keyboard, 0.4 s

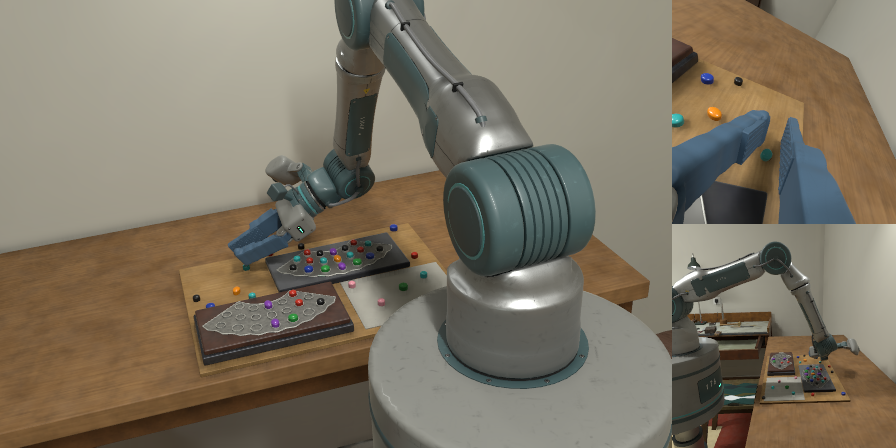R -233 703 1256, -86 50 -14, -25 -16 96, 17. Base. Camera 755, -4 47 88, 100 8 0

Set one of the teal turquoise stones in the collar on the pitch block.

> a1 f5 w1
